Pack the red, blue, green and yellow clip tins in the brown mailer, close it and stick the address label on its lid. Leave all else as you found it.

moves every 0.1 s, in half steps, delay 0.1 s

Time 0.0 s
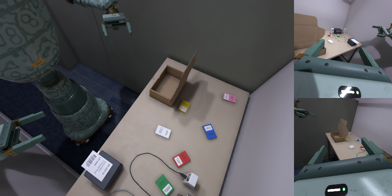C561 R416613289586510551551463422110e309627297 L465617405529512405405494470110e384611490

hold
Re490492486
R500498500e473476464
Re465464451
Re466458449
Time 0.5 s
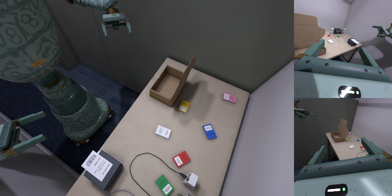C561 R416612289586510551551463422110e306624294 L465618405529512405405494470110e384611490

R499498497
hold
hold
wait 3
Re512512516
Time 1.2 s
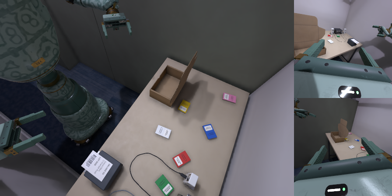C561 R416612290586510551551463422110e305623292 L465618405529512405405494470110e384611490

Re525524533
Re533526542
Re537524543
R501500503502500501500e528516532
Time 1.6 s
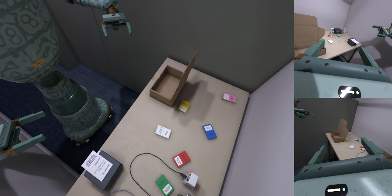C561 R416612289586510551551463422110e310627298 L465618405529512405405494470110e384611490

R500500500e513506512
hold
hold
hold
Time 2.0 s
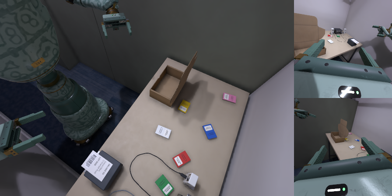C561 R416612289586510551551464422110e313629302 L465618405529512405405494470110e384611490

R503496505 L495504496502504492500
R508490509 L489508488505510485500
R515484513 L483516482508518473500
R521478519 L476522476512524462500
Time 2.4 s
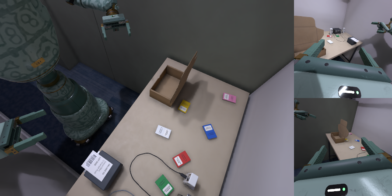C561 R417611290586510551551464422110e314629302 L463619403525512404403502475110e384612489

R526472525 L468530469516530450500
R528466525 L465534466518534443500
R526462525 L463536465517536440500
R524460522 L462538467515536440500
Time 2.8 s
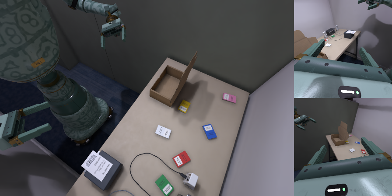C561 R423605296586510551551464422110e319629302 L456626396508518402409541500110e387617484

R521456519e532496498 L463538470514536442500e514520475
R519454514 L467540473514536442500e514518475
R519452514 L468542475515536440500e514516477
R519452514 L469542478515536440500
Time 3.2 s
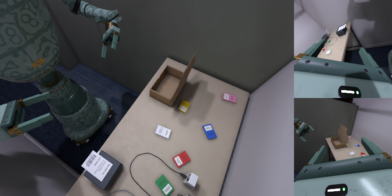C561 R428595300586510551551464422110e325628301 L448635389491528405440575528110e390621479

R517456512 L471542480515536440500
R513462511 L474544481514536442500
R508474509 L478544485514538442500
R505484506 L478546489514538442500e501514477
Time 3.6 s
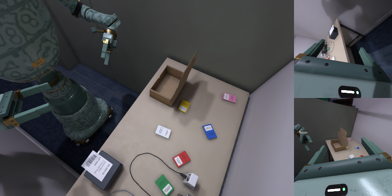C561 R431586302586510551551463422110e331625298 L442644385482545412490588547110e392624474

R503492503 L482546492512538441500e495514475
R500496500 L483544493514538442500e496512480
L487542496514540442500e495510482
L492542498514540442500
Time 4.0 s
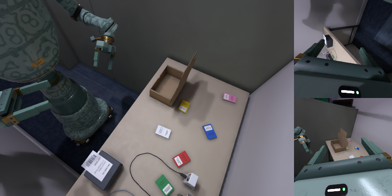C561 R432585303586510551551464422110e333624298 L438655383481562424542575551110e392627470

L494540498516540444500
L496538501516540444500
L499534502516540444500
L501532503516542444500e485506487
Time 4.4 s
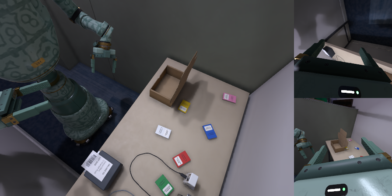C561 R432585303586510551551464422110e333624298 L437663383489576436583542537110e390628467

L504530501517542445500
L506526502517542445500
L508522502517544447500
L508520502519544447500
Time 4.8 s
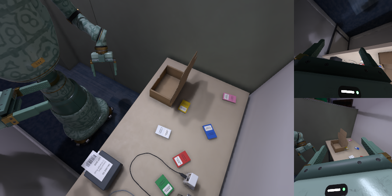C561 R432585303586510551551464422110e333624298 L438670383504585448600500508110e388629465

L508516500519542447500
L508514500521544448500
L506512500523544448500e501496511
L507508498523544448500e501496509
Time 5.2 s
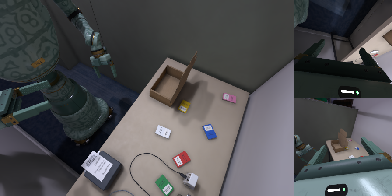C561 R431585303586510551551464422110e333624298 L440673383523587457589463472110e388628467

L506506495522544450500
L506504495524544451500
L506504495528542452500
L504502495530542451500
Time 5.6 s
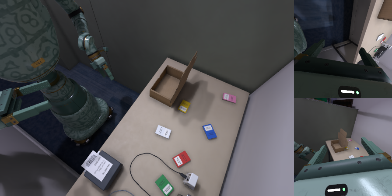C561 R432585303586510551551464422110e333624298 L442675382543582462550444434110e391627470

L500500492530542451500
L499500491531542453500
L497498491533540454500
L495498490534540452500
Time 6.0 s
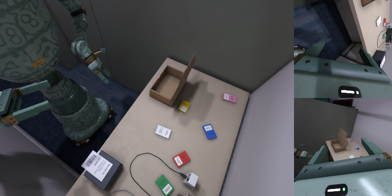C561 R432585303586510551551464422110e333624298 L442675380558574465510451414110e394626470

L493498489536538453500
L491498489537536455500
L491496489534532458500
L493496489528526465500
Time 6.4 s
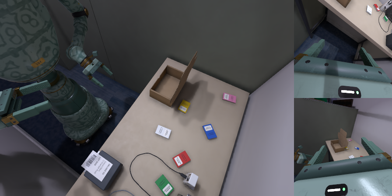C561 R432585303586510551551464422110e333624298 L440674377573559464467484407110e398627468

L492498491520518475500
L495498494514512483500
L496500499507506492500
hold
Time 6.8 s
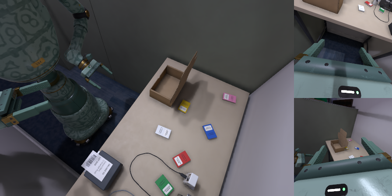C561 R432585303586510551551464422110e333624298 L439674376577553463457500410110e399627467

hold
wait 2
B503500503
B506501507
L503500499 B509502511
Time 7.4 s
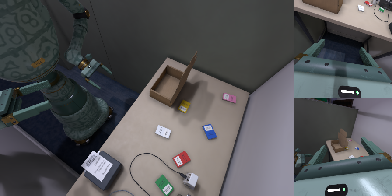C561 R432585303585510551551463422110e335624297 L439674376577553464457500410110e399627467

B512502514
B514502517
B517503521
B520504524
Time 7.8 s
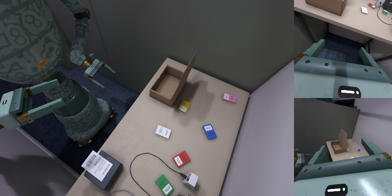C561 R440585304583510554554464424110e342624295 L444674378578553467461500408110e400627467

B522504527
B524504530
B526505532
B528506534
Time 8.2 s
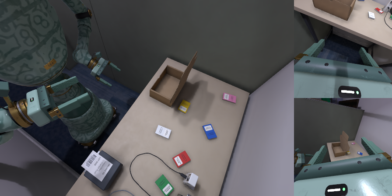C561 R456585309579510561560464429110e358624291 L454674382581553473468500405110e402627467

B530506536
B532506538
B533506539
B533506541
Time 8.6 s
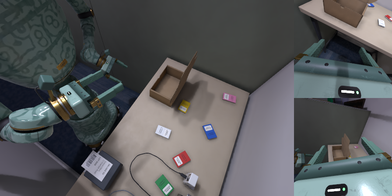C561 R476585316571510569567464436110e381624288 L466674389583553482479500402110e406627468

B534506542
B535507542
B535507542
B534507542
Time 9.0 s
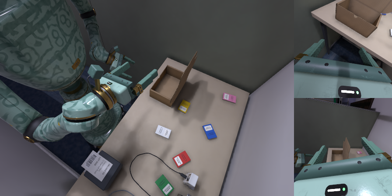C561 R498585327562510578575464445110e408624288 L479674399585553493491500400110e409627469

B534507541
B534506540
B532506540
B531506539
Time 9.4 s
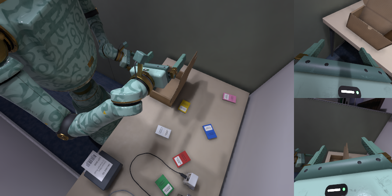C561 R519585342552510585581464455110e434624291 L491674410585553503504500400110e413627471

B530506537
B529505534
B527505532
B525505530
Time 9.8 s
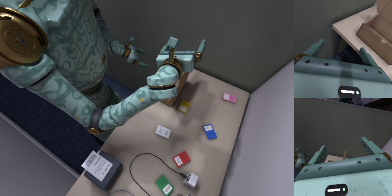C561 R537585358541510591586464465110e461624298 L501674422584553514517500401110e416627473

B522504527
B520503524
B518503521
B515503518
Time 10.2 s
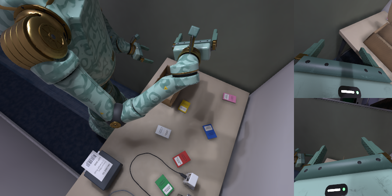C561 R547585369534510594589464472110e473624302 L506674430583553520524500403110e417627475

B512502514
B509501511
B506501508
hold
